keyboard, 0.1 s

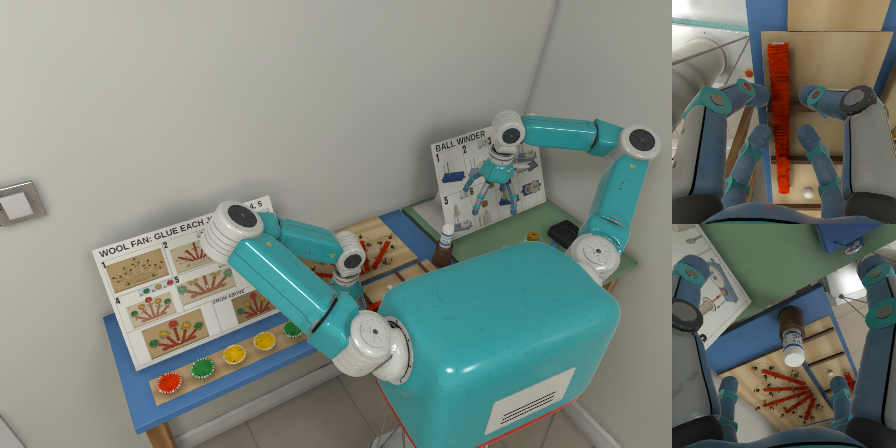R 430 816 1062, 0 100 -1, -68 0 -73, 126, tips 0 -71 123, 71 0 124, 0 71 124, -71 0 124. L 45 989 811, 1 100 0, -97 1 25, 35, tips 0 24 123, 24 0 123, 0 -24 124, -24 0 123. Base. Camera 1834, 2 65 76, 100 -2 0

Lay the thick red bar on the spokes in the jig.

R> a12 f6 s2 q4 x19 L> d12 f3 w7
